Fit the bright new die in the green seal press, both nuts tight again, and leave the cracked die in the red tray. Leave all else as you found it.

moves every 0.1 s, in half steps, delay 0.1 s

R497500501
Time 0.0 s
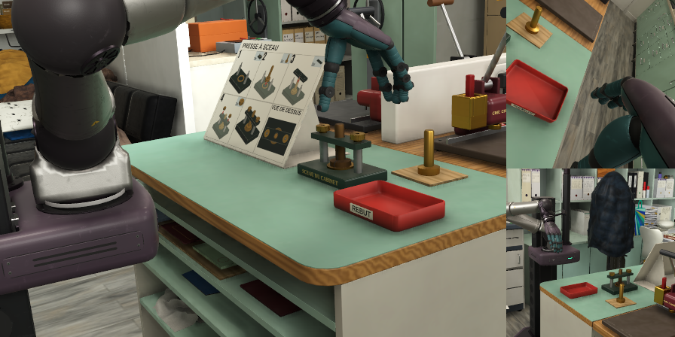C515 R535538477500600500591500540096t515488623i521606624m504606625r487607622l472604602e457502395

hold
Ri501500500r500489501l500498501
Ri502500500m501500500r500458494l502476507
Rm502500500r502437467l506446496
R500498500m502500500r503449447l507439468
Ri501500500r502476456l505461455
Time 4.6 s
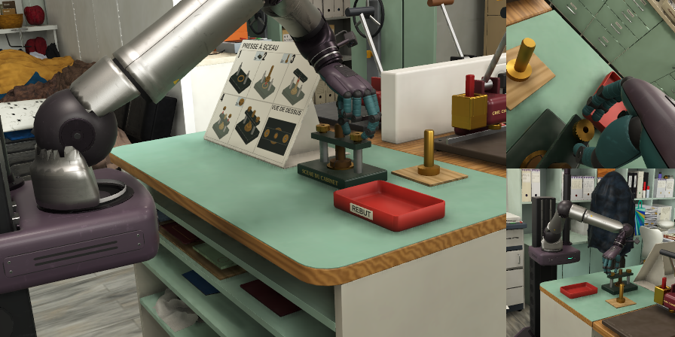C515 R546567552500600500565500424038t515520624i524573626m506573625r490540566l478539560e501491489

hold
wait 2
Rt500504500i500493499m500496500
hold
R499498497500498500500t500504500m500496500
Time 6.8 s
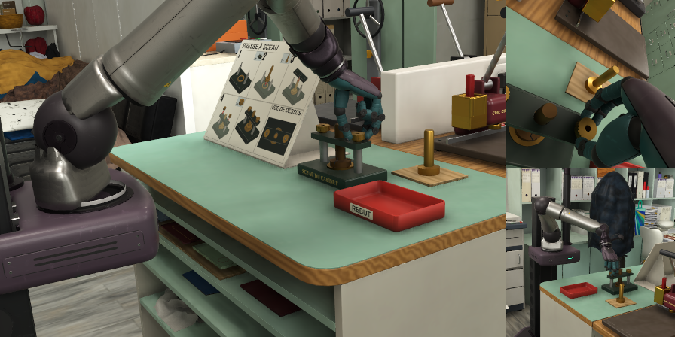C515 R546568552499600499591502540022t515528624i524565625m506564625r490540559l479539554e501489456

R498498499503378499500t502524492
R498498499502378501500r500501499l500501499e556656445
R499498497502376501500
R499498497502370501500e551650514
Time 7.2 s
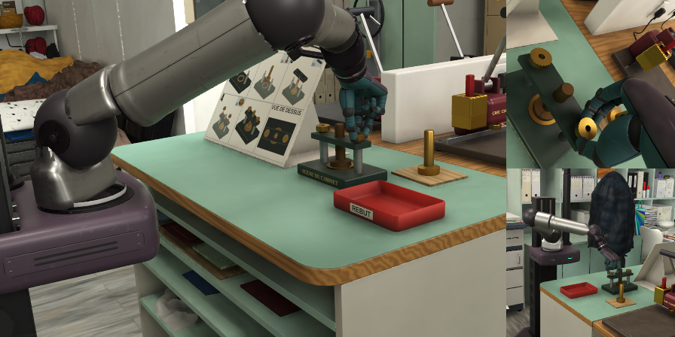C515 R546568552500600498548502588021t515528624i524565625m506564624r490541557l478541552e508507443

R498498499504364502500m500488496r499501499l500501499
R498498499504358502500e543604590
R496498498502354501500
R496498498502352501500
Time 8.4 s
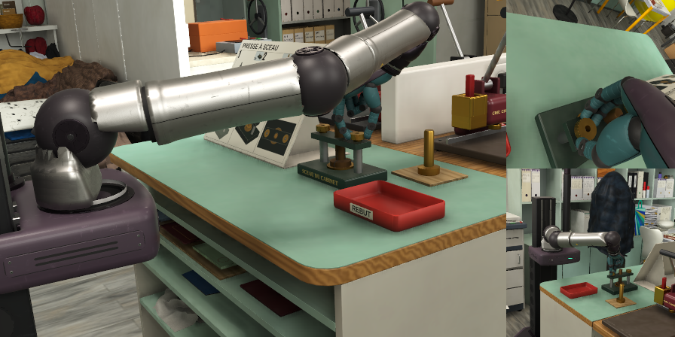C515 R546568552500600500406500534021t515528624i524565625m506564625r490542556l478542551e518531479

hold
R497498496500502500500t502519494i499490497m500491496r500501500
R497494496500508500500t501506498i500497499m500497499
R497492496500522500500t500499500i500501500m500501500r500499500
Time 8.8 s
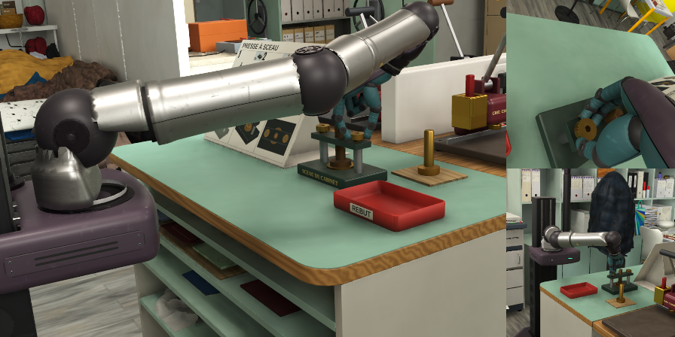C515 R546568552500600500406500534022t515528624i524564625m506564625r490542556l478542551e518531479

R497492496499560497500t500497500i499504500m500503500r500499500
R499494497499598497500t500497500i499505500m500504500
R500496496501630498500
R499498497502646501500i500501500m500502500e485478341
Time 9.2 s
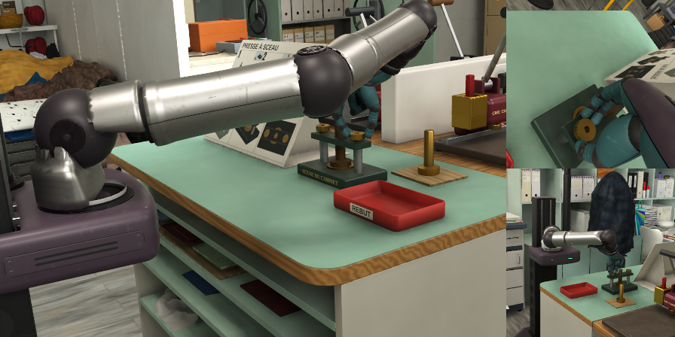C515 R546568552501600498421502561029t514524624i523569625m506568625r490542556l478542551e519530471

R497496496504652500500m500501500r500500501l500499501
R496496498504652500500e460426373
R496496498504646500500r500500501
R496498500504638500500e442366449
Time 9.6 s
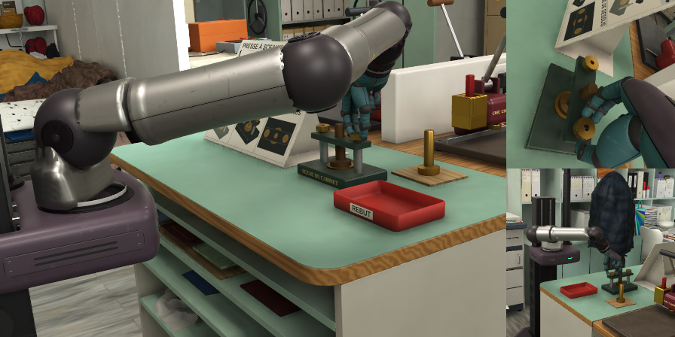C515 R547567551500600497487503599031t514523624i524569625m506569625r490541557l478541552e516524449

R496500500505630498500
R496500500505624498500r500500502l501500501e428334529
R496500498504620497500r500498503l501498503e425338566
R496500498503620499500i500501500m500501500r500499506l501498505e416342603
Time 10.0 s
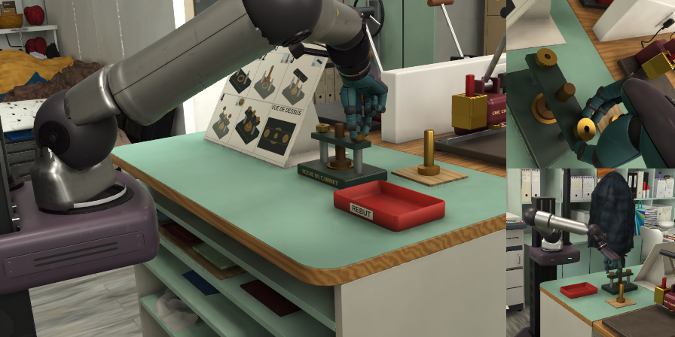C515 R546568552499600499554502584031t514523624i523569625m506569625r490541558l478541552e506502444

R498498499501624498500l500500504
R499494497502632496500r500499503l500500503
R501490498500640496500r500500502e454444638
R502492496500648496500r500500502l501499503e480482635
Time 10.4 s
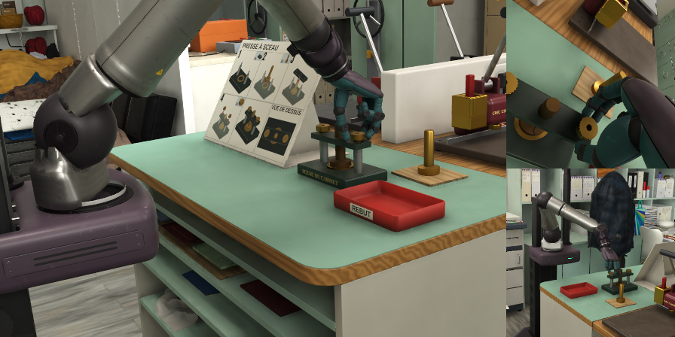C515 R546568552498600499594503534032t514523624i524570625m506570625r490540563l478540557e495481461

R501494498500652496500l501500502e501514634
R498498499499654497500r500500502
R496500498499654497500e521556630
R496502500498654499500t501501500
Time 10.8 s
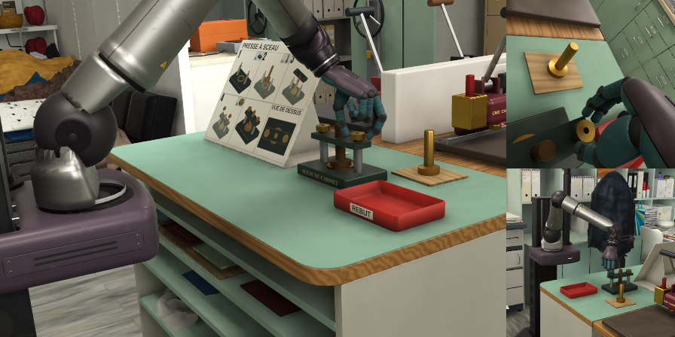C515 R547568551499600502590501457032t514523624i524570625m506570625r490540566l479539559e493479481

R494504499497652501500e530586615
R494504499497624501500
R492502498496582503500
hold
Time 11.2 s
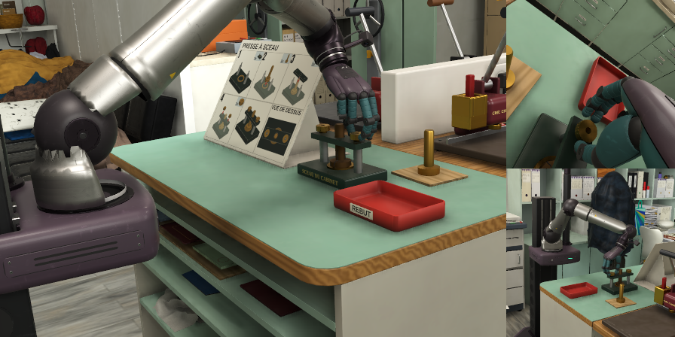C515 R547568552501600502537501407032t515524624i524570625m506570625r490540566l479539559e497490497

hold
hold
hold
R501500498i500499500m500499500
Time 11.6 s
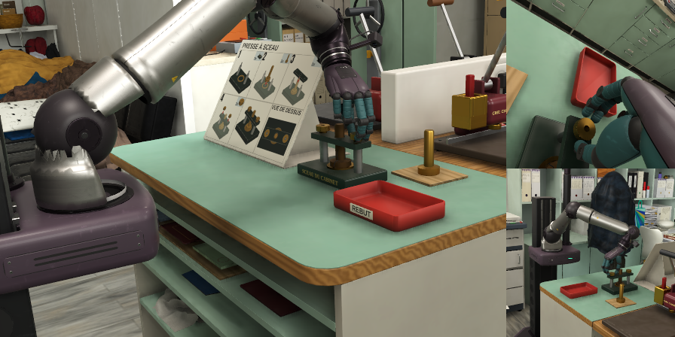C515 R546568552500600500526500404031t515524624i524570625m506570625r490540566l479539559e498493501

R501500498500498500500t500504500i500496500m500495500
R502500496500494500500
R502500496500484500500i500496500m500495500
R502498496500468500500t500499500i500495500m500500499
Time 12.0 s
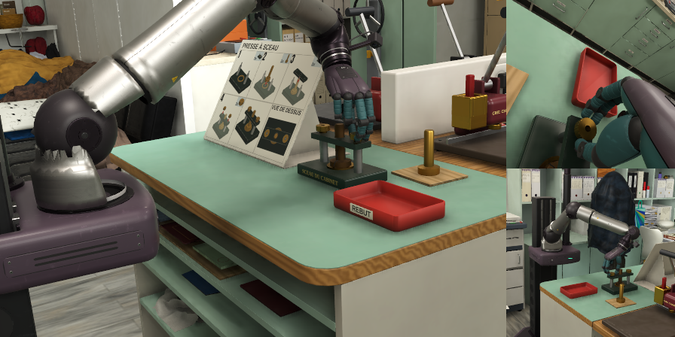C515 R546568552500600500528500404026t515526624i524567625m506566625r490540566l479539559e498493501

R501498498500436500500m500501500e491464460
R499498497500402500500t500505499i500499499m500497499
R498498499500374500500t501516496i499495498m500492498r500501498l500500498e480434410
R497496496500358500500t502524493i499492497m500488496r500500497
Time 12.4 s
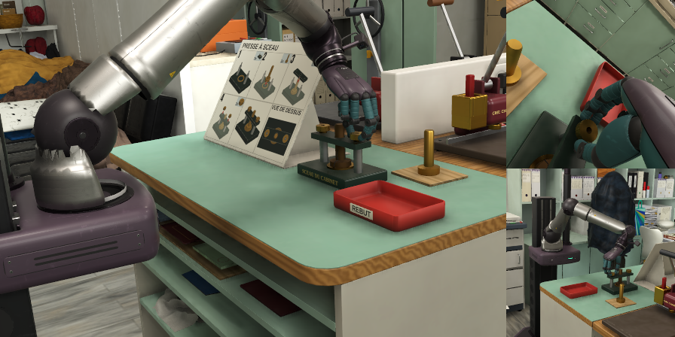C515 R547568552500600500558500419025t516525624i524564625m506565625r490540566l479539559e496489497

R497496496500350500500t502528491i498489497m499488496r500500497l500500497e479442380
R497496496501348498500t501527491m499488495r500500497
R497498496501348498500r500500497l501501498e491474364
R497498496503350499500r500500497l501501498
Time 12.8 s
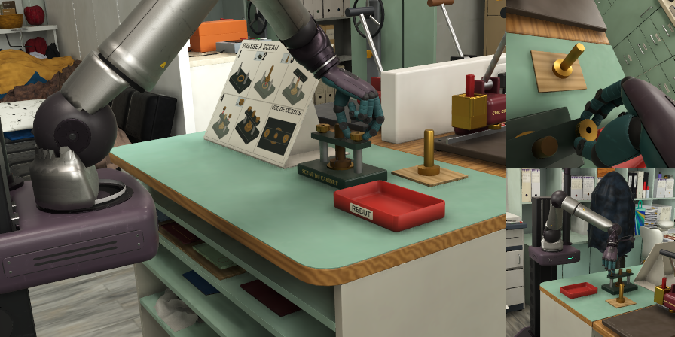C515 R547568552499600500598501482021t517527624i523563625m505564625r490540562l479540556e493479480

R497498496503356499500t499527490r500500497l501501498e529532360
R498498495503364499500e548568361
R498498495503374499500t499526491r500501497l500500498e565604367
R501496494503378499500
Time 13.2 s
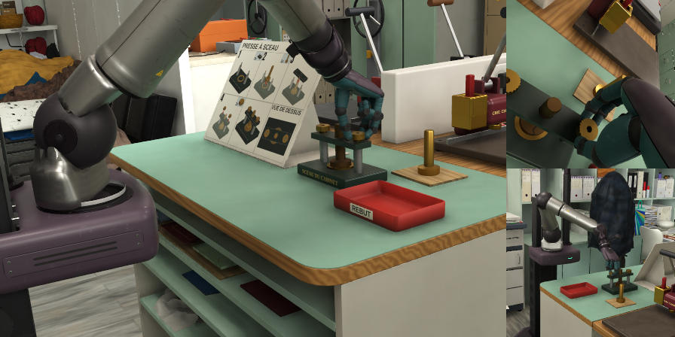C515 R546568552498600499584502555021t517528624i523564625m505565625r490540559l479541554e495481460

R503496495503382499500t499524491i499488496m501487495l500500498
R503496495504378500500e577674433
R502496496504374500500t498525491r499501499l500501499
R502498496504366502500e567668513
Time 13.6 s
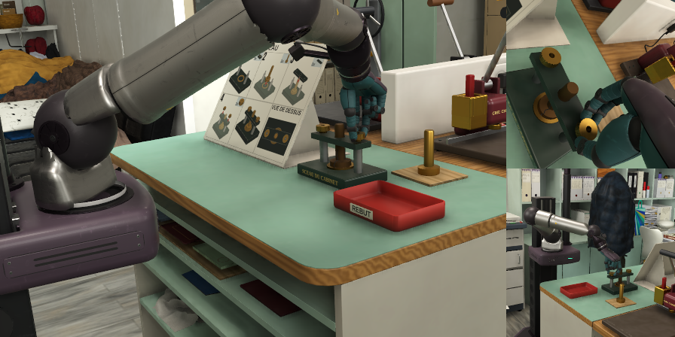C515 R546568552500600498536502593021t517528624i524564625m507565625r490541557l479541552e506501445

R502498496502360501500
R502498496501352503500r500501499l500500499e547608599
R501498498501348503500
R501498498503346504500e524550659
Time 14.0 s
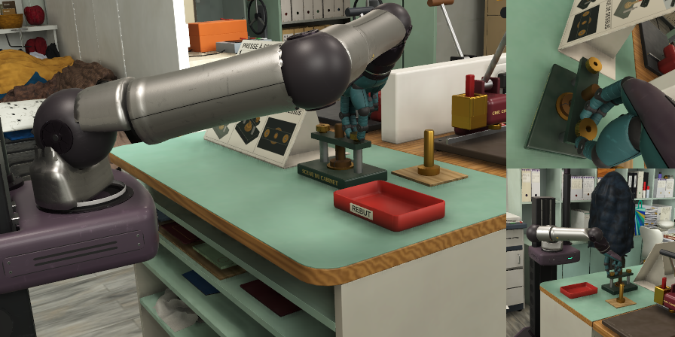C515 R546568552501600498464502593021t516528624i524564625m507565625r490542556l478542551e515524449

R501498498503348504500
R501496498500374504500
R498496499500418504500
hold
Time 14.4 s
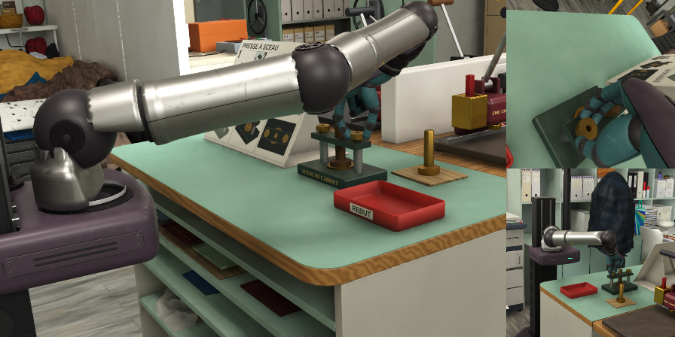C515 R546568551501600500410501545021t516529624i525564625m507566625r490542556l478541551e519529472

hold
hold
hold
Rt499523492i498489496r500501500
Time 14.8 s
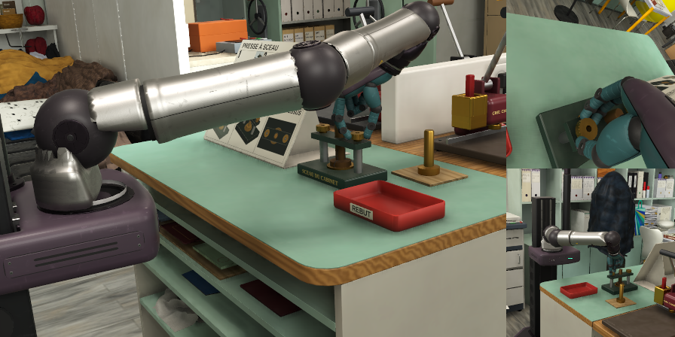C515 R546568551500600500406500534021t516529624i524564625m507566625r490542556l478541551e518529479

R498494499500508500500t499511497i499495499m499493498
R498492499500522500500t500499500i500501500m500501500r500499500
R500492500500560500500t500498500i500503500m500503500r500499500e507506432
R500494500500598500500t500496500i500504500m500504500e505502386
R499496497500628500500i500503500
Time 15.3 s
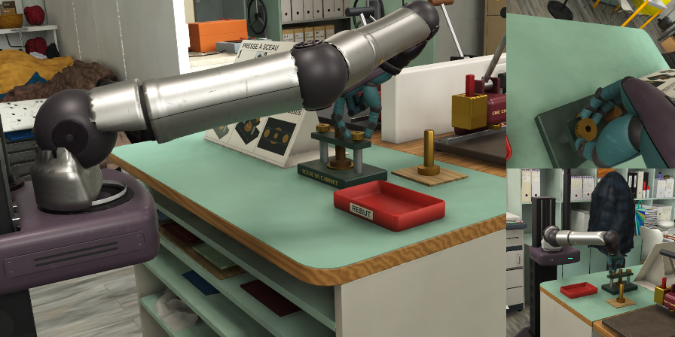C515 R546568552500600499410500543026t515526624i525566625m507567626r490542556l478541551e518529476

R497496496500644500500m500502500e484474343
R497496496502652501500
R496496498504652500500e457420374
R496498498504646500500r500500502l500499501
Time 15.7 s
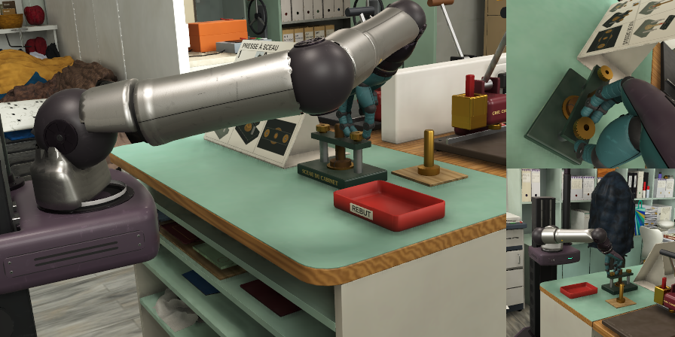C515 R547567552500600497459503591031t515524624i525569625m507570626r490542556l478541551e517525454

R494498499504638500500i499500500r500500503l501498502e439362452
R495500497504630500500r500499504l501498505
R495500497504624500500r500497504e421330539
R496500498503622499500r500499505
